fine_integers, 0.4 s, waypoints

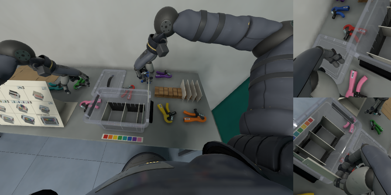R 447 -102 304, -8 -24 -97, 28 93 -25, 0, tips 15 35 125, 21 48 121, 6 48 120, -10 40 66, -21 39 59. L 532 244 245, -11 15 -98, -61 77 19, 75, tips 15 -2 124, 24 -92 125, 6 -92 125, -10 -40 66, -21 -39 59. Base. Camera 121 -18 621, 57 -14 -81, -24 -97 0
44674,-10170,30355,-4489,-30415,3822,0,1465,3537,12538,2069,4776,12078,576,4831,12010,-982,4042,6598,-2139,3900,5942,53207,24392,24514,10042,-29047,-2778,7508,1472,-164,12424,2367,-9182,12509,616,-9162,12541,-978,-4017,6619,-2149,-3919,5941,0,0,0

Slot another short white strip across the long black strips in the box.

41418,-1453,29214,-4725,-30401,3659,0,1622,4997,12105,2005,4295,11799,534,4377,11762,-994,4054,6575,-2094,3893,5989,53208,24403,24480,10040,-29046,-2770,7489,1485,-225,12502,2348,-9142,12587,613,-9182,12542,-980,-4020,6631,-2115,-3921,5972,-10,0,4
